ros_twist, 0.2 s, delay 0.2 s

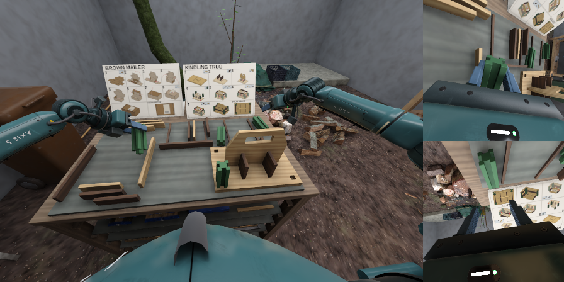R 667 -343 154, 70 11 -71, -15 99 1, 68. L 579 235 138, 48 -49 -73, -17 -86 48, 38. Base. Head -6 43. Camera 112 -8 490, 73 -7 -68, -10 -100 0

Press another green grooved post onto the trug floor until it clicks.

right_twist: {linear: {x: 0.000, y: 0.000, z: 0.000}, angular: {x: 0.00, y: 0.00, z: 0.00}}
right_gripper: {position: 0.068}
left_twist: {linear: {x: 0.000, y: 0.000, z: 0.000}, angular: {x: 0.00, y: 0.00, z: 0.00}}
left_gripper: {position: 0.028}
cmd_vel: {linear: {x: -0.001, y: 0.000}, angular: {z: -0.01}}
head: {pan: 0.00, tilt: 0.00}
